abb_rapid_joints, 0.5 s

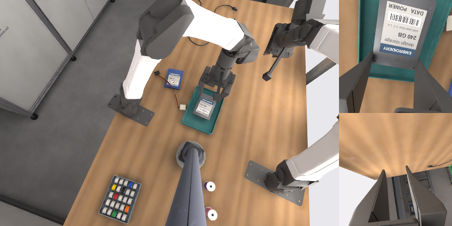R joints 25 19 93 28 98 11, 500 -112 105, 64 14 -76, -19 98 2, 33. L joints 46 26 94 67 83 49, 242 31 40, -17 0 -99, -5 100 1, 69. Camera -109 27 621, 34 18 -92, 47 -88 0
T_ROB_R: MoveAbsJ [25.0,18.7,93.4,27.7,98.3,11.4], vmax, fine, tool0;
T_ROB_R: g_MoveTo 33.1;
T_ROB_L: MoveAbsJ [46.5,26.0,93.6,67.3,83.1,48.9], vmax, fine, tool0;
T_ROB_L: g_MoveTo 69.0;

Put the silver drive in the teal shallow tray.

T_ROB_L: MoveAbsJ [45.9,28.8,95.4,64.0,80.7,47.8], vmax, fine, tool0;
T_ROB_L: g_MoveTo 59.0;
